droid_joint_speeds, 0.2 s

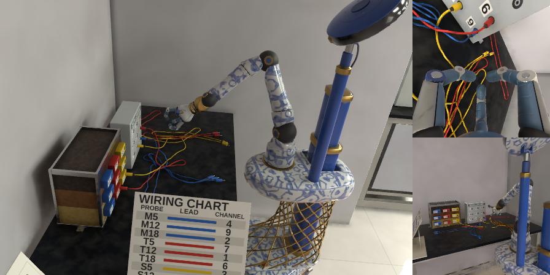R joints 71 26 57 121 57 -18 -13, 592 -204 120, 74 -24 -63, 4 -92 40, 21, tips 0 -19 131, 16 9 131, -16 9 131. Torso joints 468. Base. Camera 710 1411 990, -17 -85 -50, -99 15 7

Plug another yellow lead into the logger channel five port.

[-0.55, -0.45, -0.89, -0.10, 1.96, 0.57, -1.62, 0.96, 0.000, 0.041, -0.020, -0.056, -0.033, -0.036, 0.054, -0.033, -0.038, 0.005, 0.000, 0.000, 0.00]
